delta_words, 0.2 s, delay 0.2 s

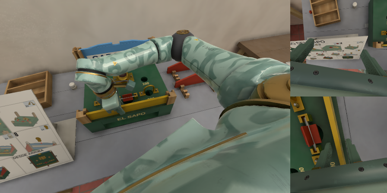R -100 425 247, 20 98 5, 26 -1 -97, 33. L -431 137 165, -23 90 37, 97 25 1, 110. Base. Head -34 54. Camera 569, 0 81 58, 100 0 0

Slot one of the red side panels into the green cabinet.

R right 22 up 53 away 25 tipaway 0 open 1 L right 0 E500500
